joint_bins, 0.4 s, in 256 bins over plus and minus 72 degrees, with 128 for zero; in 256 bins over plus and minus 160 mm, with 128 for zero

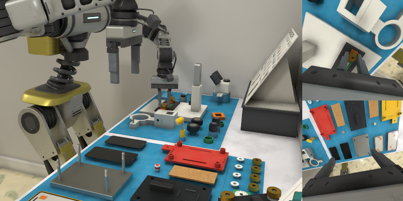R joints 94 68 -77 114 -81 105 -132, 381 -300 1037, 0 0 -100, 0 -100 0, 110. L joints 56 58 -85 125 62 -80 -4, 318 208 797, 0 -1 -100, -95 -32 0, 25. Torso joints 402. Base. Camera 723 -1021 1211, -34 89 -30, 93 36 1

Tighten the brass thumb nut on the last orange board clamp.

128 128 128 128 128 129 128 255 138 128 117 128 132 133 39 34 126 128 128 128
